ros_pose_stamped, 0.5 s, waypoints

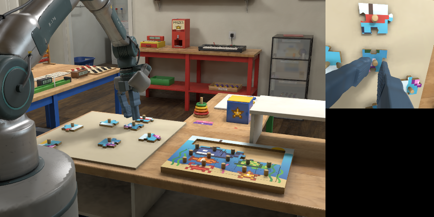R 675 105 54, -2 -15 -99, -13 -98 15, 19. Base. Camera -434 -660 461, 83 49 -27, 50 -86 0
pose: {position: {x: 0.6749, y: 0.1046, z: 0.0545}, orientation: {x: 0.995, y: -0.068, z: -0.005, w: 0.075}}
gripper: {position: 0.0188}
base: {forward: 0.0000, left: 0.0000, turn_left: 0.000}

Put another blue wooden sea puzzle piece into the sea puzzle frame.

pose: {position: {x: 0.6757, y: 0.1059, z: 0.0282}, orientation: {x: 0.995, y: -0.069, z: -0.003, w: 0.069}}
base: {forward: 0.0002, left: 0.0002, turn_left: 0.000}
